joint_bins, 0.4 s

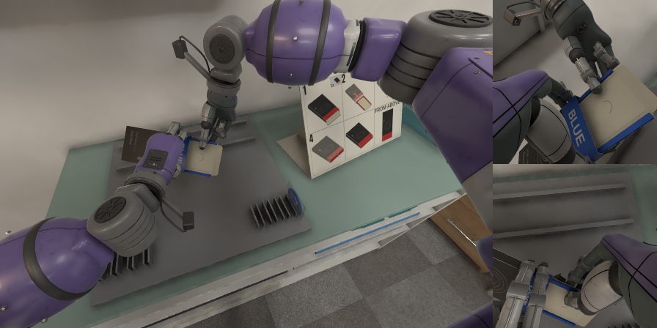R joints 120 34 -94 91 94 -76 98, 524 -42 162, -40 54 -74, 65 -40 -64, 0, tips 15 40 124, 23 54 125, 7 54 125, -10 43 56. L joints 72 41 -73 127 -20 -61 64, 527 20 147, 69 -11 -72, -63 40 -67, 84, tips 15 2 124, 23 -97 126, 6 -97 126, -10 -44 56. Torso joints 413. Base. Head -19 49. Camera 166 -25 490, 62 -21 -76, -32 -95 0

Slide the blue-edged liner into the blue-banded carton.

128 128 128 128 128 128 128 38 128 122 128 128 134 128 128 135 128 128 126 133 128 128 128 128 128 128 128 183 128 128 128 128 128 128 128 128 128 128 128 128 128 128 128 128 128 128
